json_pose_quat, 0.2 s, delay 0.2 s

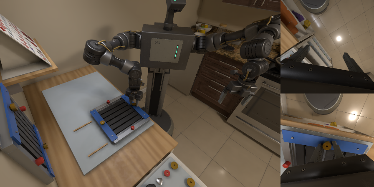R 394 -190 909, 0 0 -100, 35 94 0, 34. L 518 345 1119, 0 0 -100, 0 100 0, 110. Base. Camera 1080 -122 1621, -75 -3 -66, -8 100 4
{"right": {"position": [0.394, -0.190, 0.909], "rotation": [0.002, 0.176, 0.984, 0.001], "gripper": 0.034}, "left": {"position": [0.518, 0.345, 1.119], "rotation": [0.000, 0.000, -1.000, 0.000], "gripper": 0.110}, "base": [0.000, 0.000, 0.000]}

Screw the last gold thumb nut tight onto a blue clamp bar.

{"right": {"rotation": [0.002, 0.116, 0.993, 0.001], "gripper": 0.020}, "left": {"position": [0.517, 0.345, 1.119]}}
